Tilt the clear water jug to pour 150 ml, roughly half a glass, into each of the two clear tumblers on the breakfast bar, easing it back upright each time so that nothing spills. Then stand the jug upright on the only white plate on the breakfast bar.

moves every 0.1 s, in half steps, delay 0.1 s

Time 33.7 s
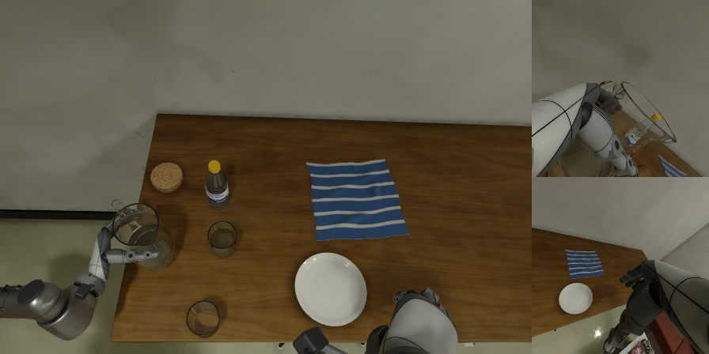C558 R546617264500600500570500571104t509490633i525612635m507613635r489613631e552587164 L442695329585522549548508413096t509510632i523399635m506397636r488393631e326698283

L571494441522526519500t499466504e538510520
L567496443526524519500t499466504e540512518
L556498448528520519500t499466504e538512518
L545498457528516519500t499466504e532510516
L534500467530512521500t499465504e527506513
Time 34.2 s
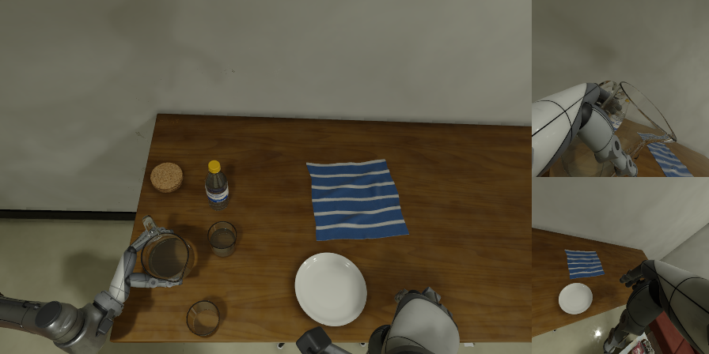C558 R546617264500600500570500571104t509490633i525612635m507613635r489613631e552587164 L460696314589527537526535410097t509511632i523399635m506398636r489393632e336702286

L523502476534506522500t499465504e519502510
L512502481534504520500t499465504e513500509
L506502485534502520500t499465504e507498509
L501504488534500522500t499465504e505498509
L501504490536500522500t499465504e505496509
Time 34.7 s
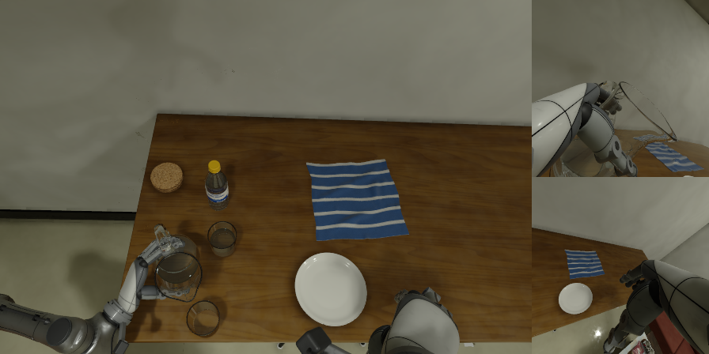C558 R546617264500600500570500571104t509490633i525612635m507613635r489613631e552587164 L464698310585531542515562423097t509511632i523399635m506398636r489394632e338703287

L501506490536500522500t498465504e503496508
L501506490536500522500t498465504r500504500e503494510
L501508492536500522500t498465504
L499508494532502520500t498464505
L498506496528502517500t498464505r500505500
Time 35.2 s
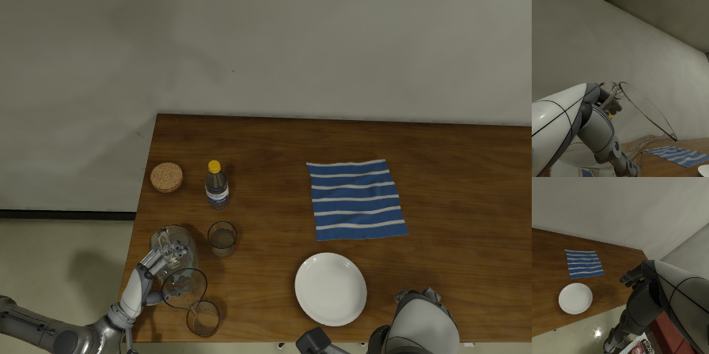C558 R546617264500600500570500571104t509490633i525612635m507613635r489613631e552587164 L465701309580532551504582442097t509512632i523400636m506399636r489394632e338702288

L498502496521500512500t498464505
L498498496515500510500t499462505i501515501m500517498
L498496496511500507500t499462505
Lt499462505
Lt499463505m501517498
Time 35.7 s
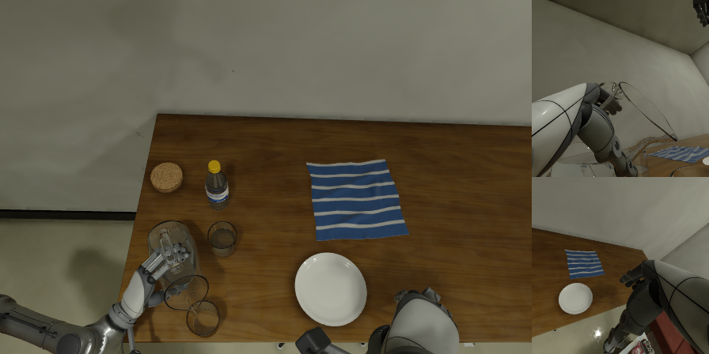C558 R546617264500600500570500571104t509490633i525612635m507613635r489613631e552587164 L465703309578531554498588453098t508513632i523400636m506399636r489395631e338701289

Lt499463505
L496494496506500505500t499463505
L496492496508500505500t499463505
L496492496510500505500t499463505
L499492494513500507500t499463505
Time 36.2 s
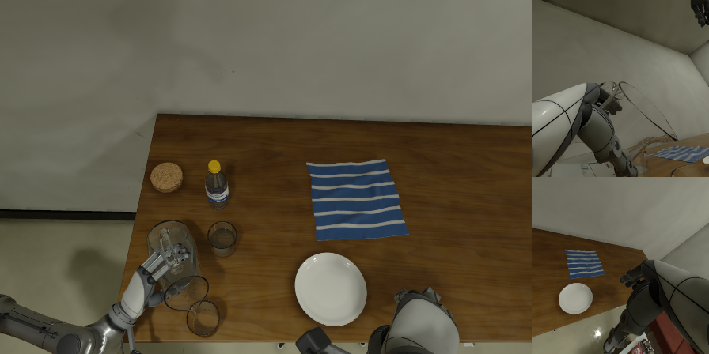C558 R546617264500600500570500571104t509490633i525612635m507613635r489613631e552587164 L465703309578531555497589454098t508513632i523400636m507399636r489395631e338701289

L501492492515500510500t498463505
L501490492517500510500t498463505
L501490492519500510500t498463505
L499490492517500510500t499463505
L499490492515500510500t499463505
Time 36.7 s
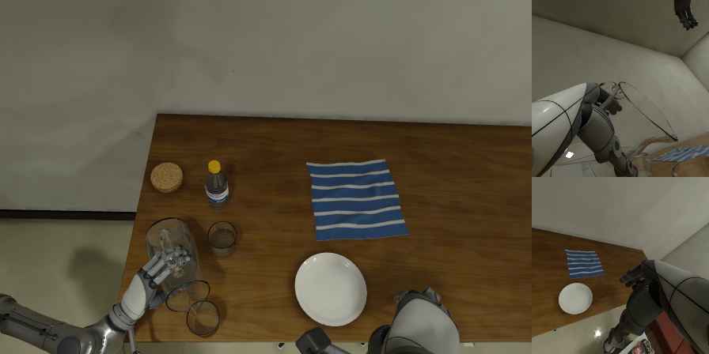C558 R546617264500600500570500571104t509490633i525612635m507613635r489613631e552587164 L465702308576529558491593464098t508513632i523400636m507399636r489395631e338701290

L499490494511500507500t499463505
L498492496509500507500t499463505r500505501
L498492496t499463505
L498490496508500505500t499463505
L498490496508502505500t499463505m500517498r500504501
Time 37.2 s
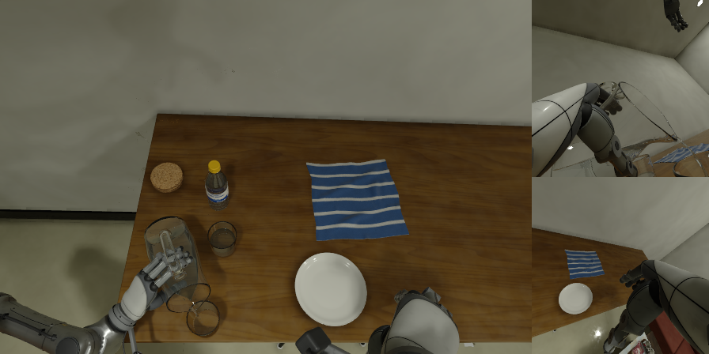C558 R546617264500600500570500571104t509490633i525612635m507613635r489613631e552587164 L466701308575529559488594469098t508513632i523400636m507399636r489395632e338700290

Lt499463505
L498494496508500505500t499463505
L499494494t499463505r500503500
L499492494t499463505
L496492496506500503500t499463505
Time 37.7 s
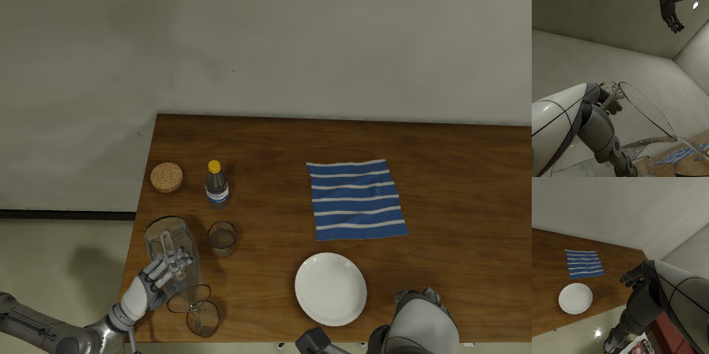C558 R546617264500600500570500571104t509490633i525612635m507613635r489613631e552587164 L466701308575529560487595471098t508513632i523400636m507399636r489395632e338700291

Lt499463505r499504500
L498494496506500505500t499463505
L498492496506500505500t499463505
Lt499463505r500505501
L496492496506500503500t499463505
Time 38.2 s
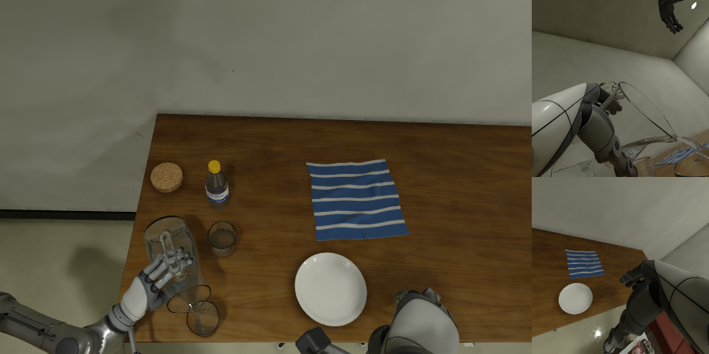C558 R546617264500600500570500571104t509490633i525612635m507613635r489613631e552587164 L466701307575529560487595472098t508513632i523400636m507399636r488395631e338700291

Lt499463505
L498494496506500505500t499463505r500504500
Lt499463505
Lt499463505
Lt499463505
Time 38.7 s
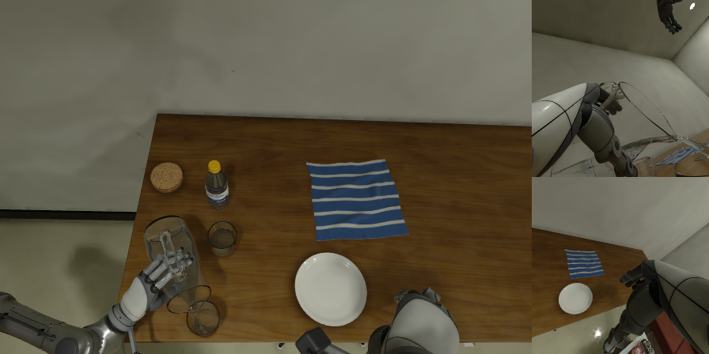C558 R546617264500600500570500571104t509490633i525612635m507613635r489613631e552587164 L466701307574529560486595472098t508513632i523400636m507399636r489395631e338700291

Lt499463505r500505501
Lt499463505
Lt499463505
Lt499463505r500504500
Lt499463505
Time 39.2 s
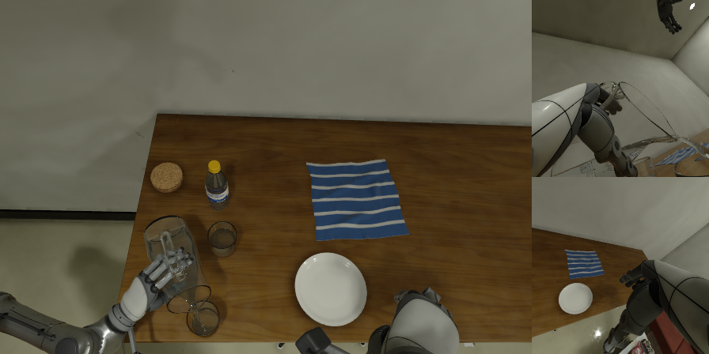C558 R546617264500600500570500571104t509490633i525612635m507613635r489613631e552587164 L466701307575529560486595472098t508513632i523400636m507399636r489395632e338700291

Lt499463505
Lt499463505
Lt499463505r500505501
Lt499463505
L496494496506500503500t499463505
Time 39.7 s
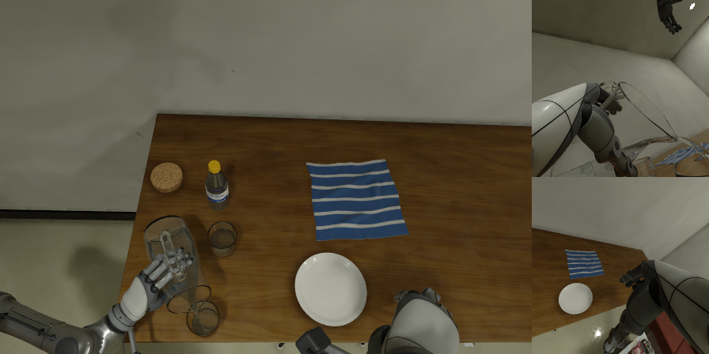C558 R546617264500600500570500571104t509490633i525612635m507613635r489613631e552587164 L466701307575529560486595472098t508513632i523400636m507399636r489395632e338700291

Lt499463505r500504500
L498492496t499463505
L498492498506500505500t499463505
L498492496t499463505r499505501
Lt499463505
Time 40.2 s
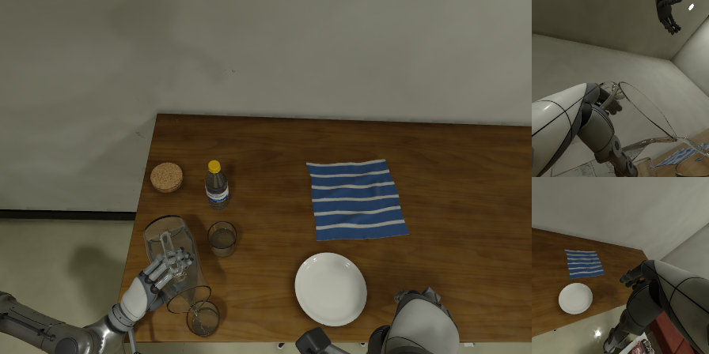C558 R546617264500600500570500571104t509490633i525612635m507613635r489613631e552587164 L466700307574528561485595473098t508513632i523400636m507399636r489395631e338700291

L498492496506500503500t499463505
Lt499463505r500504500
Lt499463505
L496494496506500505500t499463505
L496494496508500505500t499463505r500505501
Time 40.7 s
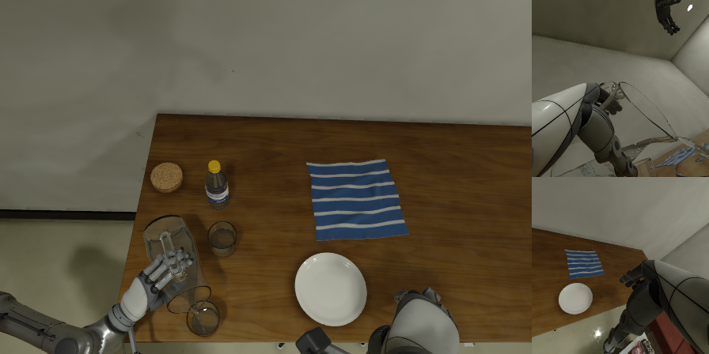C558 R546617264500600500570500571104t509490633i525612635m507613635r489613631e552587164 L466700307574528561485595474098t508513632i523400636m507399636r489395631e338700291

Lt499463505
L498494496t499463505
Lt499463505r500504500
Lt499463505
Lt499463505
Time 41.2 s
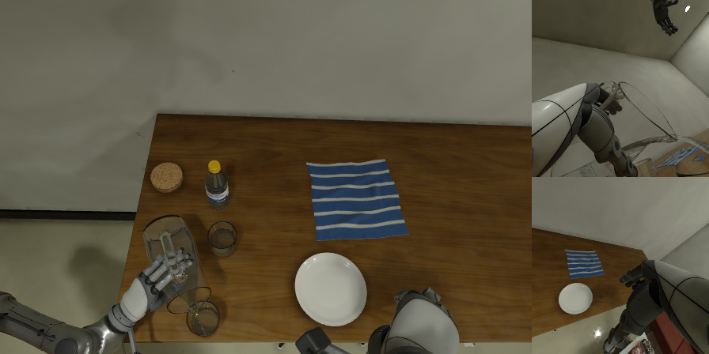C558 R546617264500600500570500571104t509490633i525612635m507613635r489613631e552587164 L466700307574528561485596475098t508513632i523400636m507399636r489395631e338700291

Lt499463505r500505501
Lt499463505
Lt499463505
Lt499463505r499504500
Lt499463505
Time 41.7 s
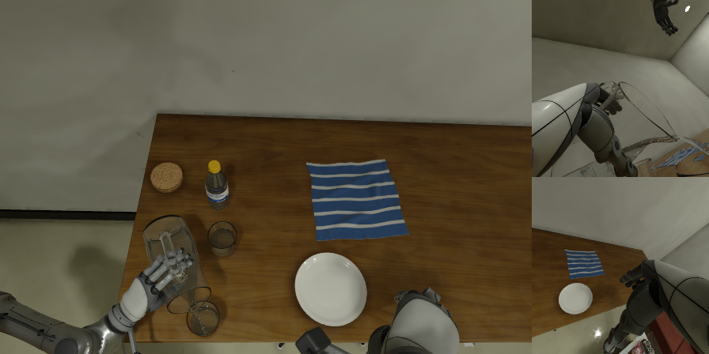C558 R546617264500600500570500571104t509490633i525612635m507613635r489613631e552587164 L466700307574528561485596475098t508513632i523400636m507399636r489395632e338700291

Lt499463505
Lt499463505r500505501
Lt499463505
Lt499463505
Lt499463505r500504501
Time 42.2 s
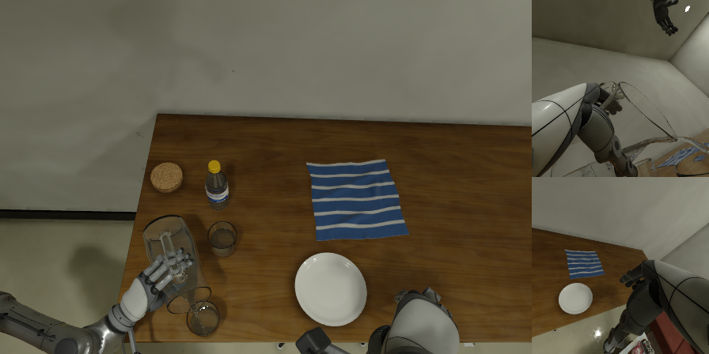C558 R546617264500600500570500571104t509490633i525612635m507613635r489613631e552587164 L466700307574528561485596475098t508513632i523400636m507399636r489395632e338700291

Lt499463505
Lt499463505
Lt499463505r500503500
Lt499463505
Lt499462505
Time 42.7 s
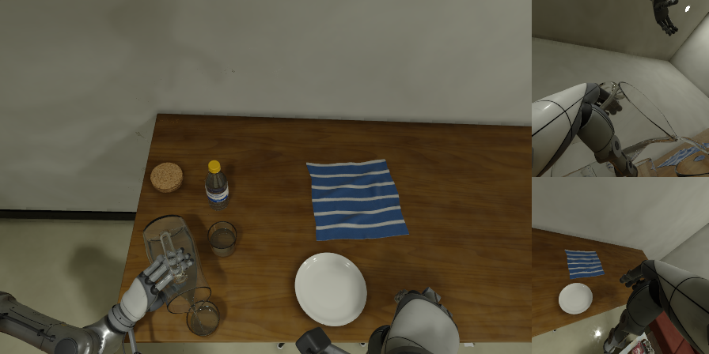C558 R546617264500600500570500571104t509490633i525612635m507613635r489613631e552587164 L466700307574528561485596475098t508513632i523400636m507399636r489394632e338700291

Lt499463505r500504500
Lt499463505
Lt499463505
Lt499462505r499505501
Lt499462505
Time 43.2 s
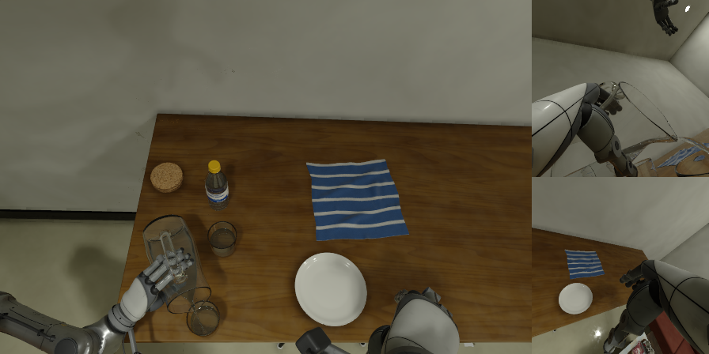C558 R546617264500600500570500571104t509490633i525612635m507613635r489613631e552587164 L466700307574528561485596475098t508513632i523400636m507399636r489395631e338700291

Lt499462505
Lt499463505i501515501
Lt499463505r500504500
Lt499462505
Lt499462505
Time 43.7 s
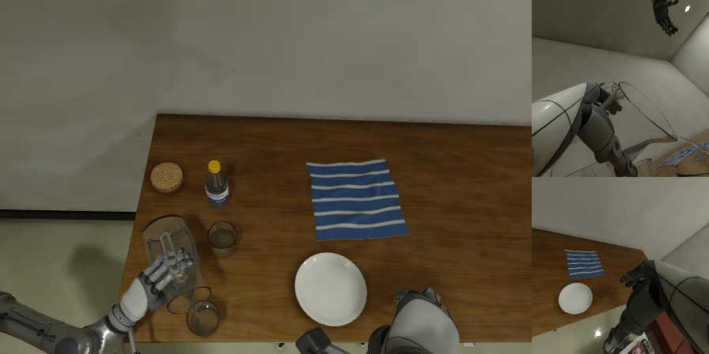C558 R546617264500600500570500571104t509490633i525612635m507613635r489613631e552587164 L466700307574528561485596475098t508513632i523400636m507399636r488395632e338700291

Lt499462505r500505501
L496496498502500500500t499462505
L496498500498500500500t499463505
L494502501492500497500t499463505r500504501
L494504503487500493500t499462505
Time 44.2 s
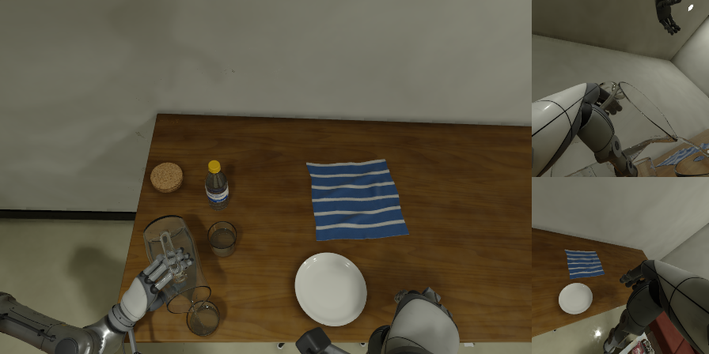C558 R546617264500600500570500571104t509490633i525612635m507613635r489613631e552587164 L466701307575528560486595473098t508513632i523400636m507399636r489395632e338700291

L491506505483500490500t499462505
L491502505481500490500t499462505r500503500e504502498
L491500505479500488500t499462505e504502498
L493500505475500485500t499462505e504504496
L493500505473500485500t499463505r500504501
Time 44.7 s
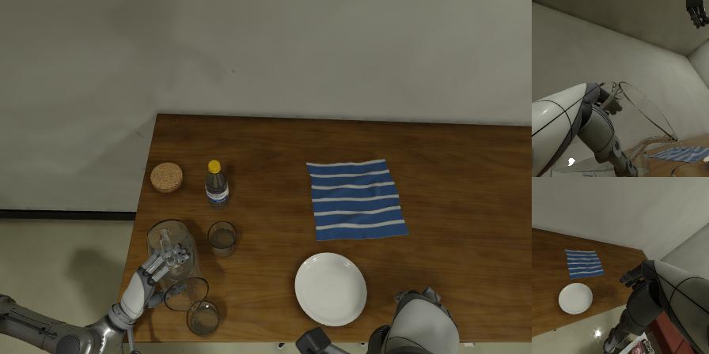C558 R546617264500600500570500571104t509490633i525612635m507613635r489613631e552587164 L465703309578531554497589454098t508513632i523400636m507399636r489394632e338701289

L494496503473500485500t499462505
L494488501473500485500t499462505
L494480501473500485500t499462505
L494476501473498485500t499462505r500503500
L494476501473500485500t499462505m500517498
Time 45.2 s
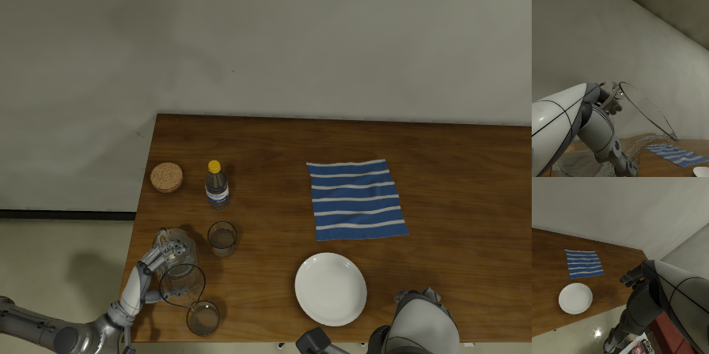C558 R546617264500600500570500571104t509490633i525612635m507613635r489613631e552587164 L464702310583532545510572431098t508513632i523400636m506398636r489394632e337702287

L494474501472500483500t499463505
L494474503472500483500t499462505r500504501e505496509
L494478503472500483500t499463505e505496509
L493480505473500485500t499463505e503496508
L491482505473500485500t499463505e501496508
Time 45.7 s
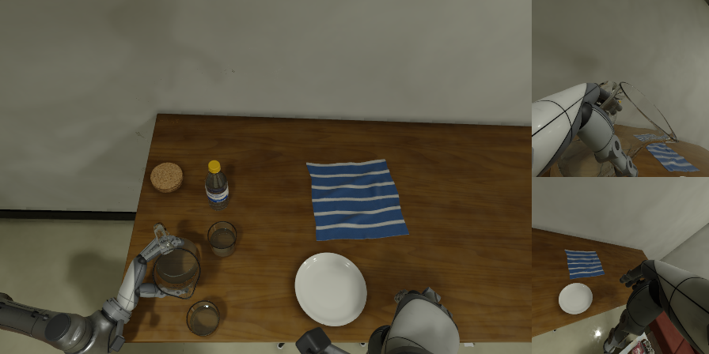C558 R546617264500600500570500571104t509490633i525612635m507613635r489613631e552587164 L463697312588529537520547414098t508513632i523400636m506398636r489394632e337702287

L491486507472500483500t499463505e501496508
L491488507472500483500t499463505e499494508
L491488507472500483500t499463505e499494508
L491490507471500485500t499463505e499494508
L491492507473500485500t499463505e499494508
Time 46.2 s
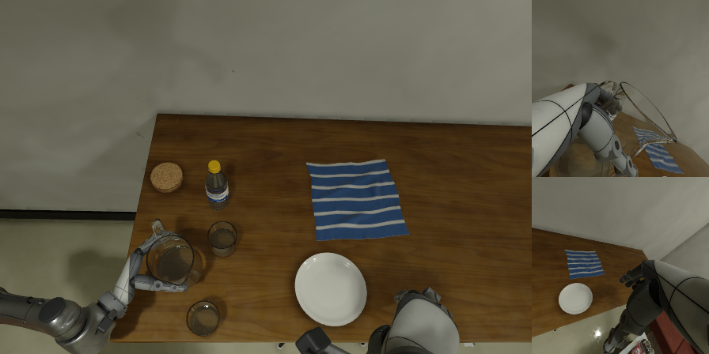C558 R546617264500600500570500571104t509490633i525612635m507613635r489613631e552587164 L462695314593523529526515405098t508513632i523399636m506398636r489394632e336701288

L493492507479498488500t499463505e499494508
L494494503487500493500t499463505m500518498e501494508
L496494500494500497500t499464505
L496494498498500500500t499464505
Lt499464505
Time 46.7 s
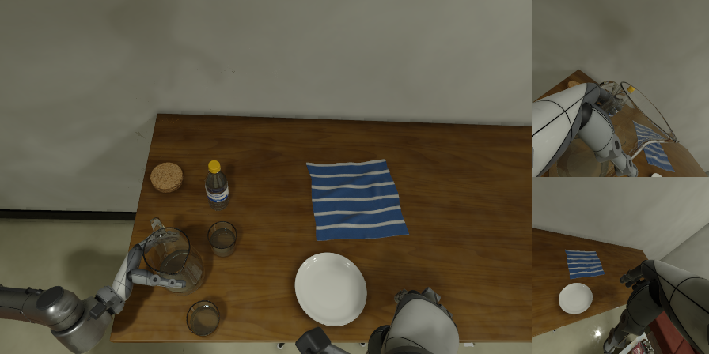C558 R546617264500600500570500571104t509490633i525612635m507613635r489613631e552587164 L461695315594519526527501404098t508512632i523399635m506397636r489393632e335700288

Lt499464505
L498494496500500500500t498464505
Lt498464505m501519498
L498496498498500500500t498464505
L500494498t498464505r500505501
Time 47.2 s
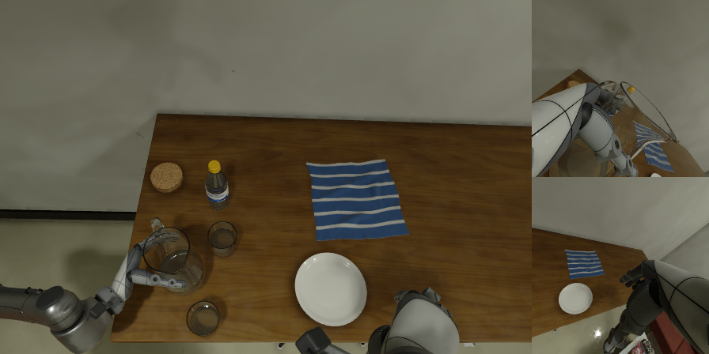C558 R546617264500600500570500571104t509490633i525612635m507613635r489613631e552587164 L461695315595519526527500404099t508513632i524399635m506397636r489393632e335700288

L508486497t498464505
L523476496500500502500t498464505
L539462496t498464505
L553450496500500504500t498464505
L565438495t498464505
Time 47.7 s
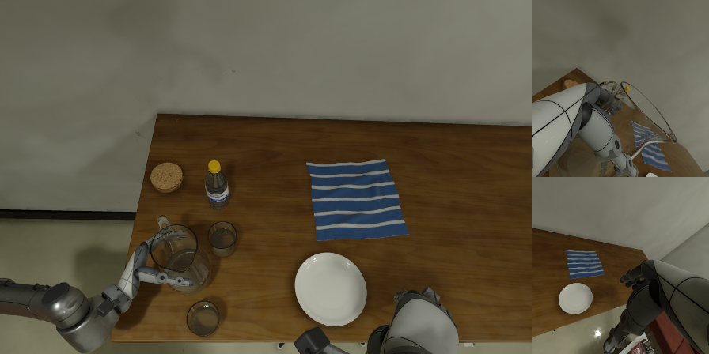C558 R546617264500600500570500571104t509490633i525612635m507613635r489613631e552587164 L469689315594520526527500404099t508513632i524399635m506397636r489393632e346702292

L573434492t498464505
L579442491500502502500t498464505
L583456491498502502500t498464505
L589472492t498464505
L591484492500500502500t498464505
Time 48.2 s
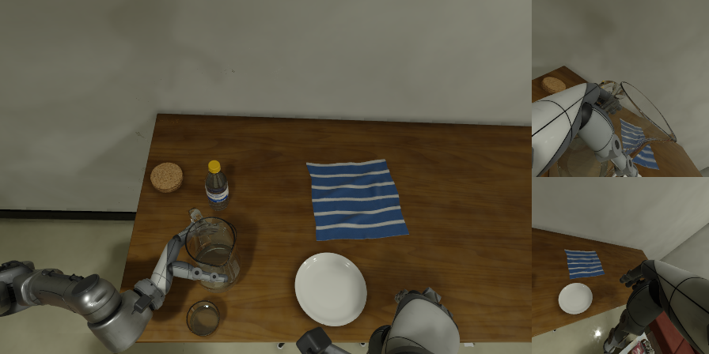C558 R546617264500600500570500571104t509490633i525612635m507613635r489613631e552587164 L490678314594522525526499404099t508513632i524399635m506397636r489393632e374705298

L596490490500502504500t498464505
L596494490t499464505
L595494492t499464505
L595494492t499464505
L596492490502500502500t499464505
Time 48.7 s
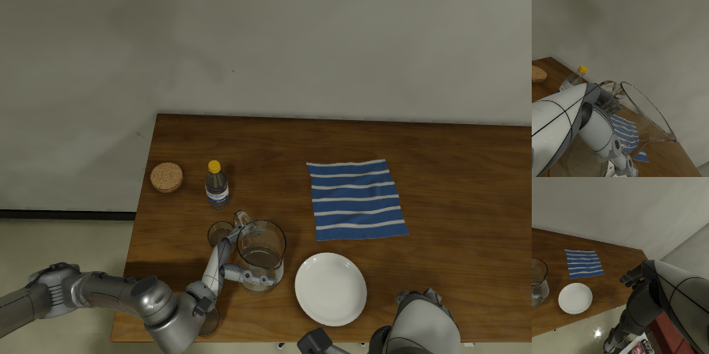C558 R547617264500600500570500571104t509490633i525612635m507613635r489613631e552587164 L514677313594523525526499403099t508513632i524399635m507397636r489393632e394703297

L594494490t499464505
L591498492502502502500t499464505
L589506492t499464505e578470488
L583518493t499464505e570472484
L575534494502500500500t499464505e561478478
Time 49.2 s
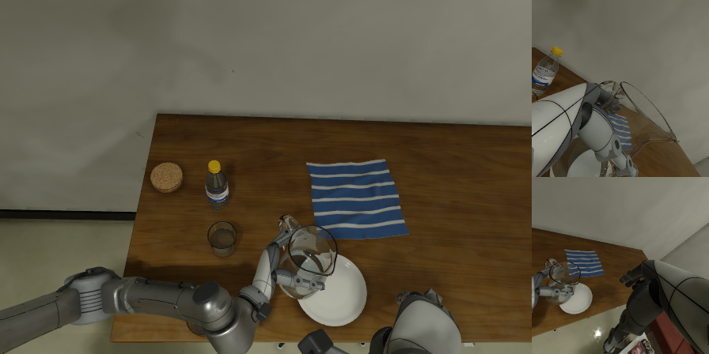C558 R547617264500600500570500571104t509490633i525612635m507613635r489613631e552587164 L542680311594524524525500403099t508513632i524399635m507397636r489393632e419697292

L565552495t499464505e549486473
L559564494t499464505e545488471
L553568496t499464505e546486469
L547562497t499464505e543484471
L535554496t499464505e537486476
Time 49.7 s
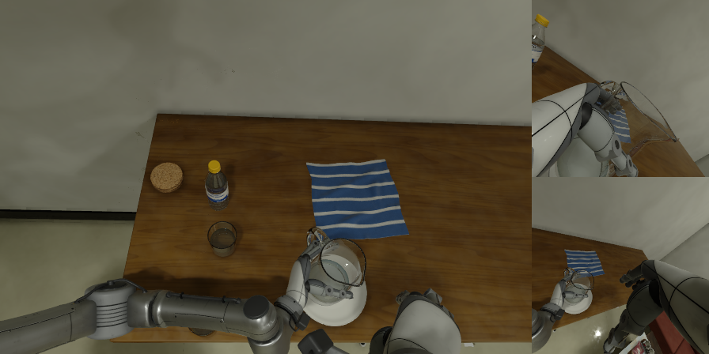C558 R547617264500600500570500571104t509490633i525612635m507613635r489613631e552587164 L557694310594523525525501403099t508513632i524399635m507397636r489393632e429694285

L521542496t499464505
L508526499500500502500t499464505
L498516500t499465505
L492512501t499465505i500517501
L492510499t499465505
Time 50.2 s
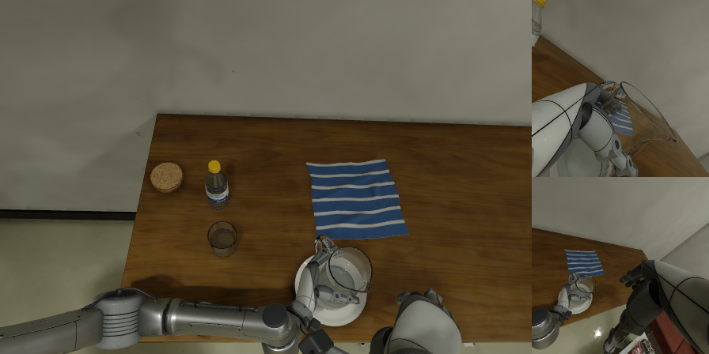C558 R547617264500600500570500571104t509490633i525612635m507613635r489613631e552587164 L563704309594524524525501403099t508513632i524399635m507397636r489393632e434693281

L494508499t499465505r500505501
Lt499465505
Lt499465505
Lt499465505r499505501
Lt499465505
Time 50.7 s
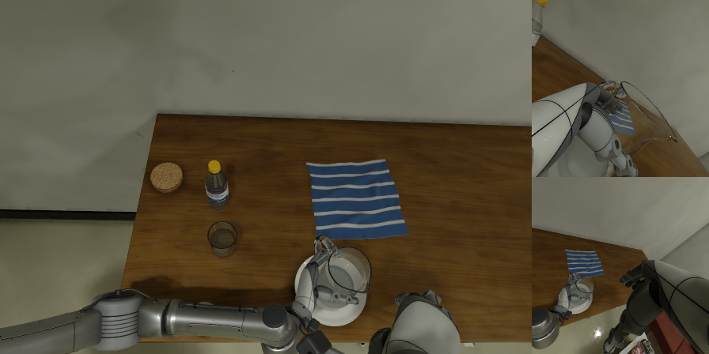C558 R546617264500600500570500571104t509490633i525612635m507613635r489613631e552587164 L563704309594524524525501403099t508512632i525398635m507397636r489392632e434693280

Lt499465505
L496494500t500465505
Lt500465505
Lt500465505
Lt500465505
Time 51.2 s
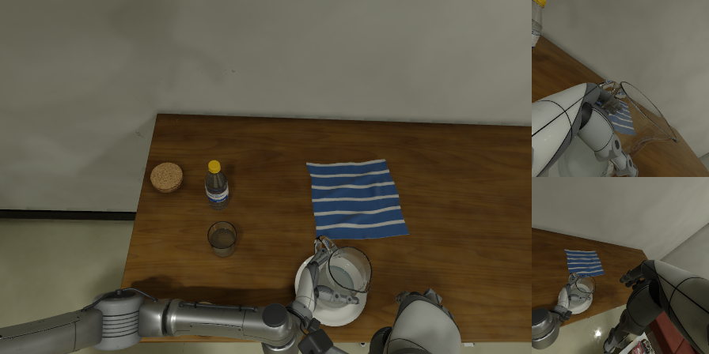C558 R547617264500600500570500571104t509490633i525612635m507613635r489613631e552587164 L563704309594524524525501403098t508512632i524398635m507397636r489392632e434693280

Lt500465505i499518501
L494492499t500465505
Lt500465505
Lt500465505
Lt500465505
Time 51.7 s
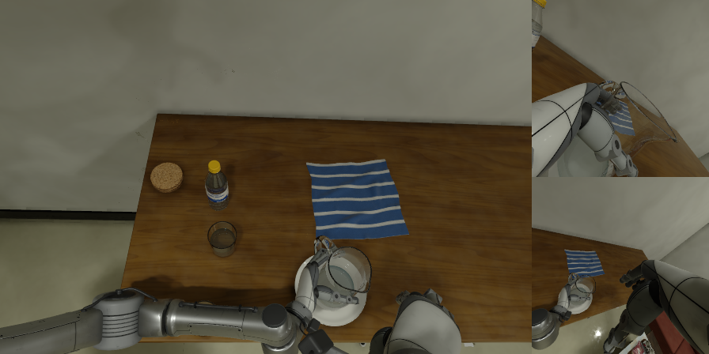C558 R547617264500600500570500571104t509490633i525612635m507613635r489613631e552587164 L563704309594524524525501403098t508512632i524399635m507397636r489393632e434693280

Lt500465505
Lt500465505
Lt500465505
Lt500465505
L496496500t500474505i500513502m500515499r500503500
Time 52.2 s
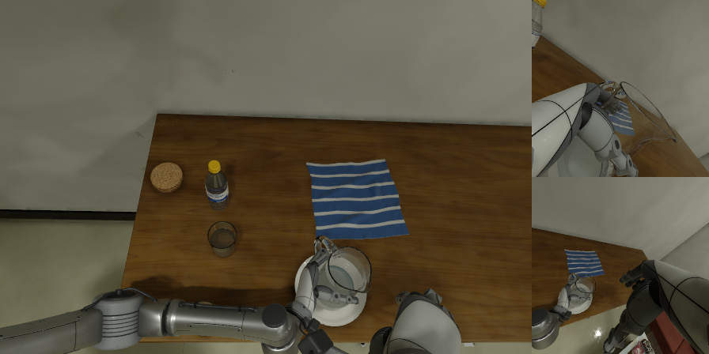C558 R547617264500600500570500571104t509490633i525612635m507613635r489613631e552587164 L563704309594524524525501403098t508512632i523399635m507397636r489393632e434693280

Lt500492502i500504501m500505500r500501500
Lt500500499i499500500m500499500r500499500
Lt500500499i500501500
Lt500500499i501500500m500499500r500499500
L494498497t500501499i501499500m500499500r500499500
